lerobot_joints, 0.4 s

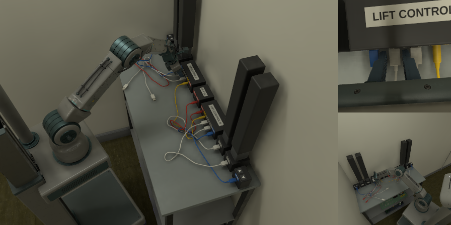R joints -2 54 20 78 -49 37 66, 743 121 37, 39 -12 -91, -31 -95 -1, 25. Torso joints 545. Base. Camera -1 -788 1168, 37 50 -78, 81 -59 0
{"j1.pos": -1.7, "j2.pos": 53.7, "j3.pos": 20.3, "j4.pos": 78.5, "j5.pos": -49.2, "j6.pos": 37.3, "j7.pos": 66.3, "grip.pos": 22, "t1.pos": 544.5, "forward.pos": 0.0, "left.pos": 0.0, "turn_left.pos": 0.0}

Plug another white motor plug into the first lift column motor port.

{"j1.pos": -4.4, "j2.pos": 49.5, "j3.pos": 18.9, "j4.pos": 81.3, "j5.pos": -47.9, "j6.pos": 41.0, "j7.pos": 74.0, "grip.pos": 22, "t1.pos": 544.9, "forward.pos": 0.0, "left.pos": 0.0, "turn_left.pos": 0.0}
